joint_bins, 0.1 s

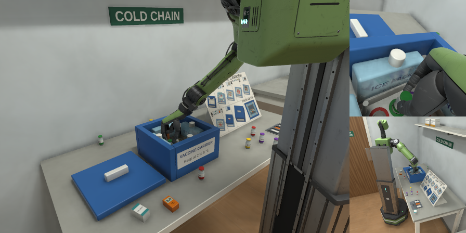R joints -47 48 109 -25 73, 264 -363 95, 9 19 -98, 92 -39 1, 7, tips 16 31 124, 16 62 126, 7 45 62, -10 43 55. Torso joints 887. Base. Camera 359 452 548, -13 -91 -39, -99 16 -4

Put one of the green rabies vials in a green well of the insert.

130 123 125 128 125 0 128 128 128 128 128 128 128 128 128 128 128 128 128 128 128 128
